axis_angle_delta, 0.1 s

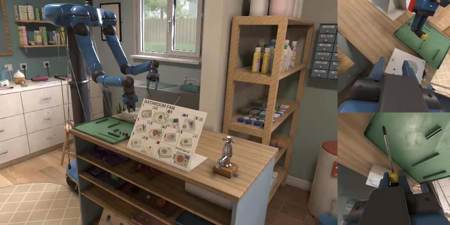R 520 -368 129, -8 38 -92, -81 -57 -16, 26. L 578 -107 231, 14 -69 -71, -98 -20 0, 52. Base. Camera 1185 -1917 639, -24 92 -30, 97 26 2

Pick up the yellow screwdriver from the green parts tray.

right position: 2.2 5.1 0.8; rotation: 0.54 0.46 -0.70 9.2; gripper: 0.1
left position: 0.1 -0.1 0.1; rotation: -0.97 -0.19 0.15 0.4
base: 0.0 0.0 0.0
